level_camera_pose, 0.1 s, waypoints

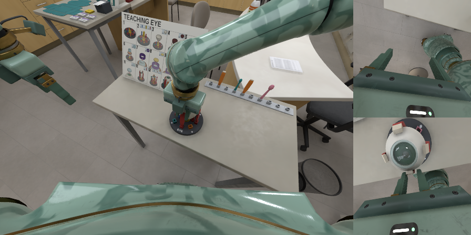R 21 355 227, 0 100 2, 89 1 -45, 25. L -348 258 238, 0 100 -1, 89 -1 -45, 96. Base. Camera 478, 0 86 52, 100 0 0
R505589307500600502589501455025 L413564309500600499589499455096 B500500500

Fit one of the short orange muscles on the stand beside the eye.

R505583306500600502590500455025 L413564309500600499590500456096
